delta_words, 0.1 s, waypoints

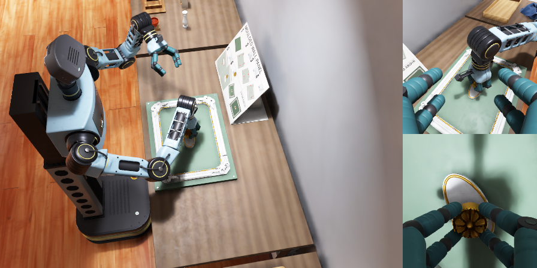R -51 1418 885, 0 100 0, 94 0 -35, 18, tips 19 -16 130, 19 18 130, -19 19 130, -19 -18 131. L -123 1138 1030, 53 53 -66, -78 0 -63, 63, tips 19 40 131, 19 -39 131, -19 -39 131, -19 39 131. Base. Camera 1486, 1 85 53, 100 -1 0

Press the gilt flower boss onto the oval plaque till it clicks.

R down 8 ccw 1 close 15t498512496i502477489m502476488r502525489 L right 0 ccw 1 close 1t500500500i500500500m500500500r500501500 B499500500
